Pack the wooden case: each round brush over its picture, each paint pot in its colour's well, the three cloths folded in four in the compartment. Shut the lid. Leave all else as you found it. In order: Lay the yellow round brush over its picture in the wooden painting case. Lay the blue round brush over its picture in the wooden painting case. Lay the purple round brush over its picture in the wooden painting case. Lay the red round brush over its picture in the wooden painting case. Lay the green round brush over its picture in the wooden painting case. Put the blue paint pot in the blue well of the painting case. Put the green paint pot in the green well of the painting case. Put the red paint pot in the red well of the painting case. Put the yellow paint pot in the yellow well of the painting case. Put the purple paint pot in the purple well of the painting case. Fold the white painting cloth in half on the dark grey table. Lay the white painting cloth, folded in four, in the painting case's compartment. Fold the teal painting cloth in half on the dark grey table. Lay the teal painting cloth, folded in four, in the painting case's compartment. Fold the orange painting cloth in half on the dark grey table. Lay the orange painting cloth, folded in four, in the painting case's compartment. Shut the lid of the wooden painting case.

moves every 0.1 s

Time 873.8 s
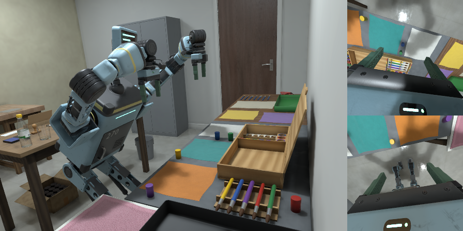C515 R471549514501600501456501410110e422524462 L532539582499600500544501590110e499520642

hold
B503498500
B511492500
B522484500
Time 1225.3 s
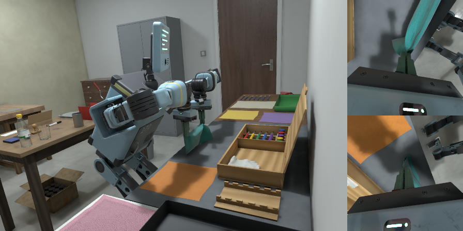C515 R506600525500600499428501569002e468544458 L530601570501600501404501527002e558545641

R514510494502500505500 L515510494502500505500
R515509493502500506500 L516509493502500505500
R516508493502500505500 L516509493502500505500
R515509493502500505500 L515508494502500505500
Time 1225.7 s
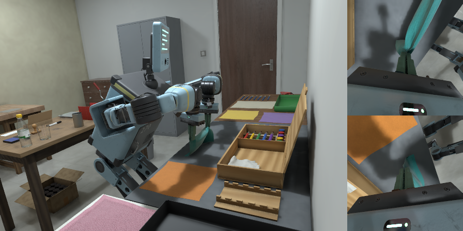C515 R513605522492600503428492569002e471549458 L537605566492600504404492527002e560550639

R514509493503500506500 L514509494503500506500
R514510494503500506500 L514510494503500506500
R514511494502500505500 L514511494503500506500
R513511494502500505500 L514511494503500505500
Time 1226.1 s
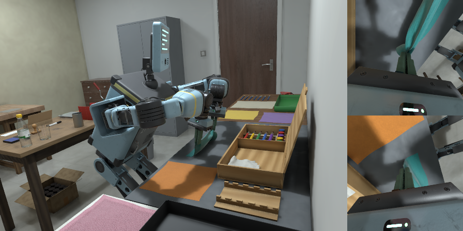C515 R519609519484598507429483569002e474553460 L543609564484598509405483527002e561554636

R513511494503500506500 L513512495503500505500
R513512494503500506500 L512512495502500506500
R512513495503500506500 L512513495502500506500
R512513495502500506500 L512513495503500506500
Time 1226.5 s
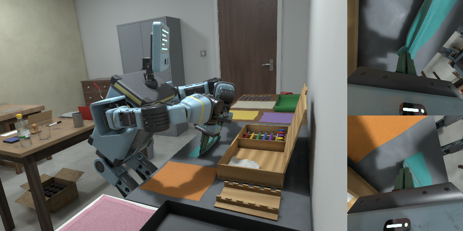C515 R524614516475596512431473568002e477558462 L548614561476596513407473526002e561559631

R511514495502500506500 L512513495503500505500
R510513495502500505500 L511513495502500505500
R508511496502500504500 L509511497502500504500
R506507498501500503500 L505508498502500503500
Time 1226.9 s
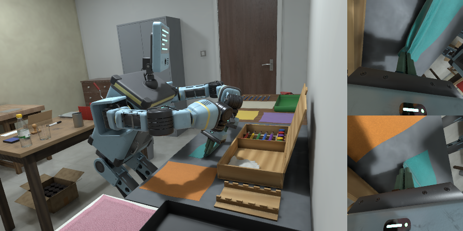C515 R529620514467593516434465567002e481563465 L553620559468593517410464524002e561564626

R504504499 L503504499
L502501499500500501500
R500501500500500500500
hold
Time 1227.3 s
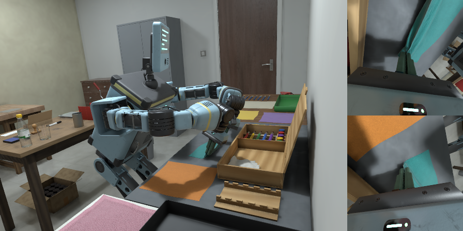C515 R529621514466593516434465566002e482564465 L554621558466593517410463524002e561565625

hold
hold
R500499500500500500522 L500500500500500500522
hold
hold
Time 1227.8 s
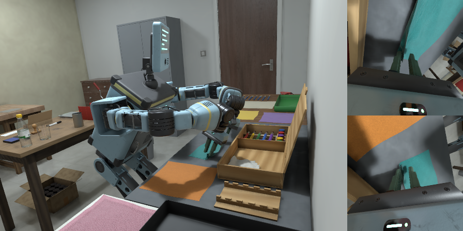C515 R529620514466593516434464566024e482564465 L554621558467593517410463524025e561565625

hold
L500499500
R500499500 L500497500
R500497499 L502493499
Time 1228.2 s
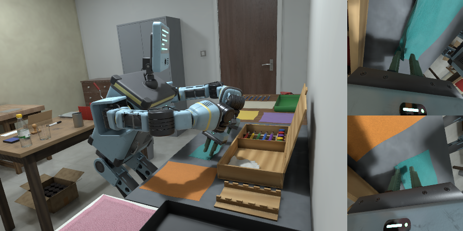C515 R529620514466593516434464566024e482564465 L554620558466593517410463524024e561564625

R501494498 L504488498
R502492498 L504484497500501499500
R503491497 L502482496499502499500e498486498
R503490496 L499484496498505497500e498486499
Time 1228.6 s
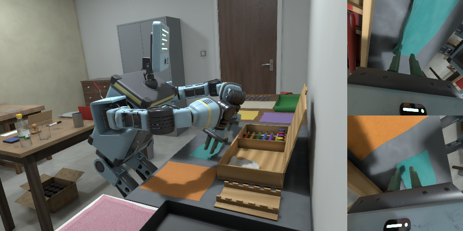C515 R530616512466593516434464566024e482562466 L555613557468593517410465527024e561560624

R503488495 L498489496496509494500
R501488495 L496494497494512493500
R498488493500500499500 L494494497493514493500
R496490492499500498500 L493494496494514493500
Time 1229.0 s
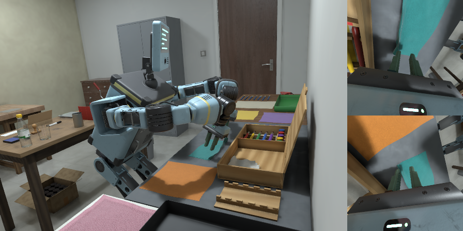C515 R530611510467593516434465566024e481559465 L553610555481597513414477546024e560557626

R494492491499500496500 L492495495494513492500
R493493491499499496500 L492496495493513492500
R492493491498499496500 L491497494493513493500
R492494491498500496500 L491498494494513493500
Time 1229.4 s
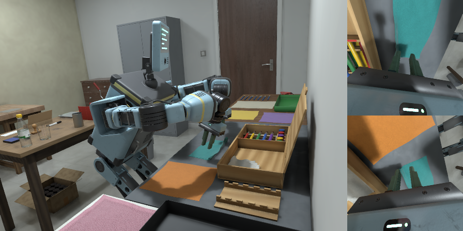C515 R527608506473595513431471567024e476557461 L549608553494600505424492564024e560555627

R492494490499500497500 L491499493495514493500
R491494491499499497500e488493490 L492500493496514495500
R492494491499499496500e486491491 L493500495498515498500
R492494491499500496500e486493491 L494501496499516500500
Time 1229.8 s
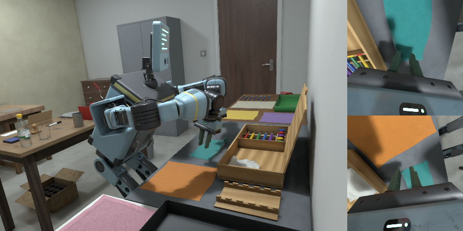C515 R524606502477597511429476567024e470554456 L546608551500600500437500578024e560555627

R491494491498500497500e488497492 L494501496500517500500e500499495
R491494491498499496500 L493502496500517500500
R491494491499499496500 L493502496500516500500
R491495492499500496500 L493503496501516500500
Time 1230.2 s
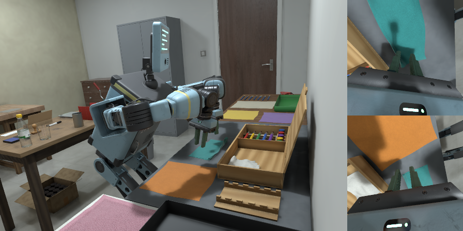C515 R519603498484598508428482567024e463553453 L542609549501600500462500592024e560555625

R491495492498500496500 L494502495501517500500
R490495492498499496500 L494503495500517500500
R490495492499499497500 L494503495500516500500
R490495493499499498500 L493503495500516500500
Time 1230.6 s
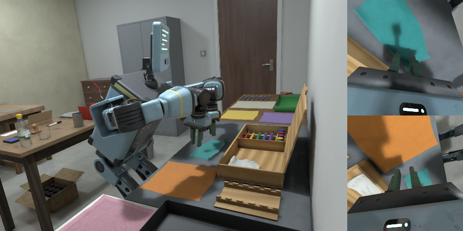C515 R514601495489599506426488566024e457552449 L540610547501600500486500599024e560556622

R489496493499499498500 L493504495500516500500
R488496493499499497500 L493504495500517500500
R488496494499500497500 L493504494500517500500
R489497494499500497500 L494504494500516500500
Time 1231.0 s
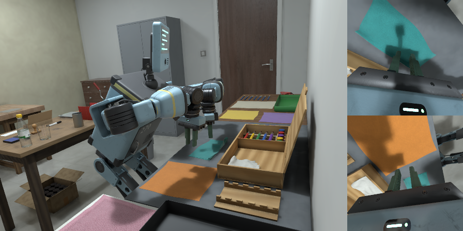C515 R509599492493600504425492566024e450552447 L536612545501600500512500599024e559558619

R489497495499499497500 L494504495500516500500
R488497495499499498500 L494504495501517500500e499500494
R487497494498499498500e485497496 L493504495501516500500e498499493
R488497495499499498500 L494503495500515500500
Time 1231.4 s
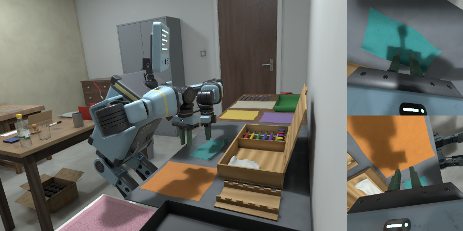C515 R504598490497600501424497565024e444552445 L533613543501600500536500593024e559559616

R490497496499499497500 L494502496500514500500
R492499496 L495503497500511500500
R495499497 L497502498500507500500
R498499499500500500500 L499501499
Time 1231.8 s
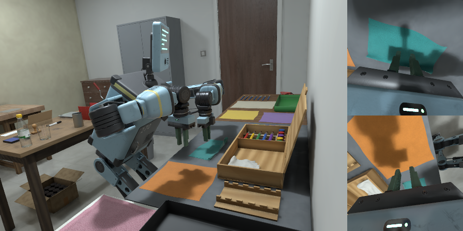C515 R501597489499600501424499565024e439552444 L532614542501600500549500587024e558559614

L500500499500501500500
hold
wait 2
L501502500500501500534
L502505500
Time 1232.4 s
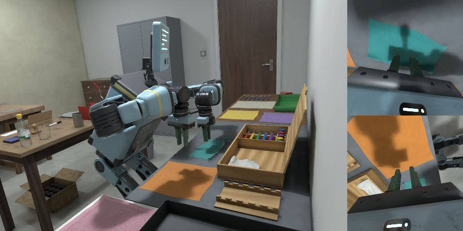C515 R501597489500600501424499565024e439552444 L532615541501600500550500586031e558560614

L503509500500502501500
L503511499500503501500
L504512498500503500500
L503512498500503500500
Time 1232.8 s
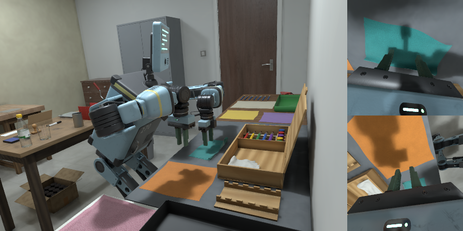C515 R501597489500600501424499565024e439552444 L533619541500600500554500584058e559563614

L503512499
L502512500500501500500
L501511500
L500509500
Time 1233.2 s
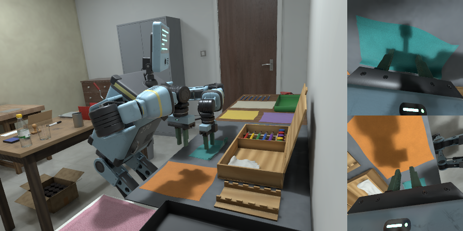C515 R501597489500600501424499565024e439552444 L534624541500600500555500583058e559566614

L500506500
L500504500
hold
hold
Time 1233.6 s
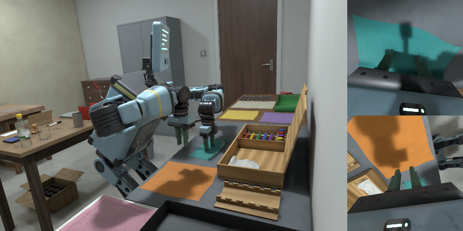C515 R501597489500600501424499565024e439552444 L534626540500600500555500583058e559567614

hold
L500501500
L500503500
L500504500
L500504500
L500505500
hold
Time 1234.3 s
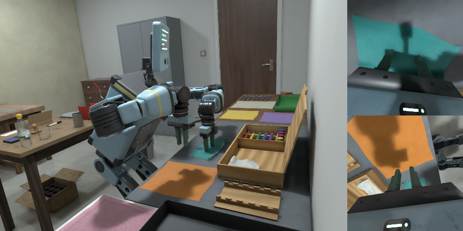C515 R501597489500600500424499565024e439552444 L534627540500600500555500583058e559567614

hold
L500504500500500500497
hold
L500504500500500500497
R500500500 L500504500500500500497
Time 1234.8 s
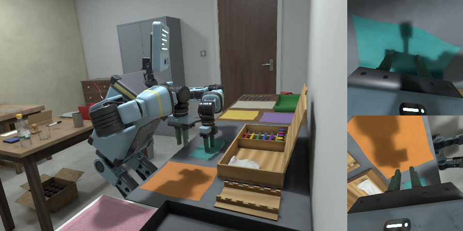C515 R501597489500600501424499565024e439552444 L534627540500600500555500583054e559567614

L500504501500500500497
L500504501500500500497
L500503501500500500497
L500504500500500500497
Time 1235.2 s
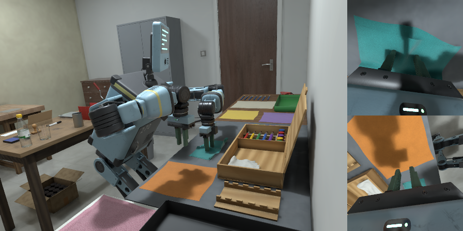C515 R501597489500600501424499564024e439552444 L534627540500600500555500583049e559567614

L500504500501500500497
hold
L500504501500500501497
hold
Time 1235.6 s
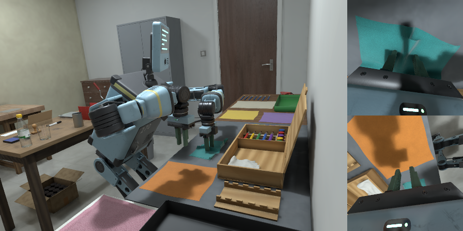C515 R501597489500600501424499565024e439552444 L534627540500600500555501583043e559567614

L500504501500500500497
hold
L500503500500500500497
hold
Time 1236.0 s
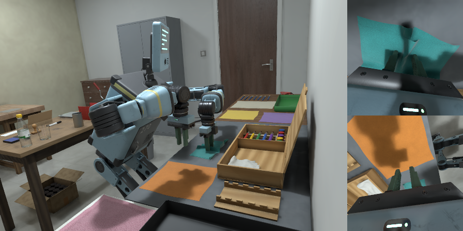C515 R501597489500600501424499565024e439552444 L534627540500600500555500583038e559567614

L500504500500500500497
hold
L499504501500500500497
hold
